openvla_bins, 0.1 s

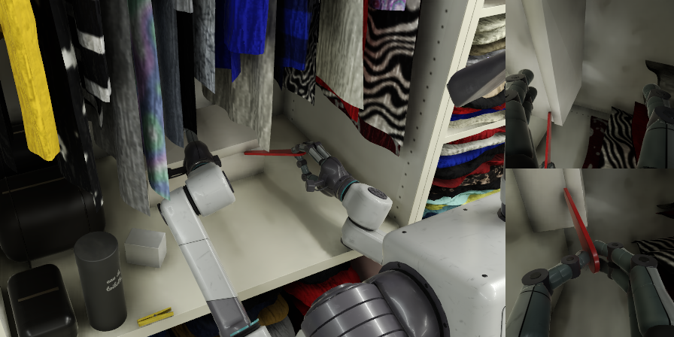R 113 -35 1383, -60 -50 62, 12 -82 -55, 0, tips 0 -7 142, 12 9 145, -12 10 145. L -138 -53 1262, -26 -40 88, -12 -89 -44, 126, tips 0 75 145, 12 -74 147, -12 -74 146. Camera 910, 4 -80 -60

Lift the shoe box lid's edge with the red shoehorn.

128 127 127 130 127 130 0 128 128 128 128 128 128 128 128 128 128 128 128 128 128 128 254 128 128 128 128 128 128 128 128 128
